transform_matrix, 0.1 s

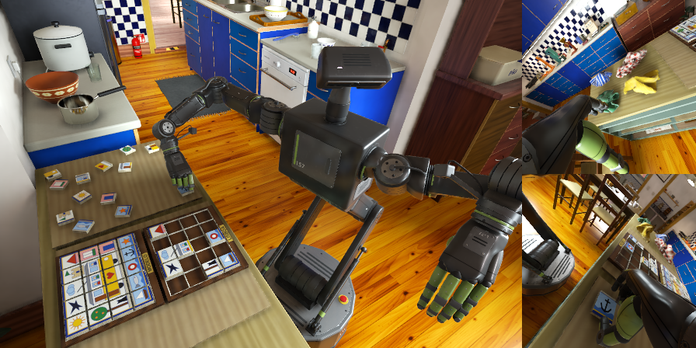R 318 -394 32, 0 1 -100, 21 98 1, 33, tips 15 14 109, 15 80 109, 6 44 74, -10 40 66, -21 39 60. L 325 430 312, 0 0 -100, -100 0 0, 96, tips 15 12 123, 21 -106 124, 4 -106 125, -13 -107 122, -28 -104 102. Base. Camera 797 399 813, -59 -52 -62, -68 73 4
right matrix: -0.977 0.214 -0.001 0.318 0.214 0.977 0.007 -0.394 0.003 0.007 -1.000 0.032; gripper: 0.033; thumb: 0.015 0.014 0.109; index: 0.015 0.080 0.109; middle: 0.006 0.044 0.074; ring: -0.010 0.040 0.066; little: -0.021 0.039 0.060
left matrix: 0.001 -1.000 0.001 0.325 -1.000 -0.001 -0.001 0.430 0.001 -0.001 -1.000 0.312; gripper: 0.096; thumb: 0.015 0.012 0.123; index: 0.021 -0.106 0.124; middle: 0.004 -0.106 0.125; ring: -0.013 -0.107 0.122; little: -0.028 -0.104 0.102
base: 0.000 0.000 0.000

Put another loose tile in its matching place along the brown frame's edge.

right matrix: -0.977 0.214 -0.002 0.317 0.214 0.977 0.003 -0.395 0.002 0.003 -1.000 0.029; index: 0.015 0.080 0.110; middle: 0.007 0.044 0.074; ring: -0.010 0.041 0.066
left matrix: 0.001 -1.000 0.001 0.325 -1.000 -0.001 -0.001 0.430 0.001 -0.001 -1.000 0.311
